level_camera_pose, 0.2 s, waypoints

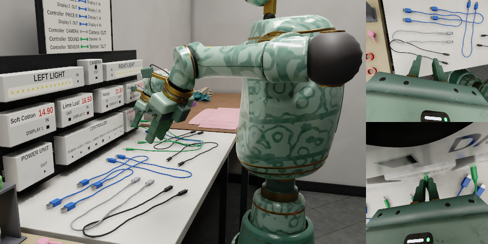R -212 355 1553, -44 89 12, 26 0 97, 10. L -66 222 840, -40 87 30, 59 -1 81, 28. Base. Camera 425, 0 22 98, 100 0 0
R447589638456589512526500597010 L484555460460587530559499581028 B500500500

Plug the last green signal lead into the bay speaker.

R447589638456589512526500597000 L483556460461587530559499581028
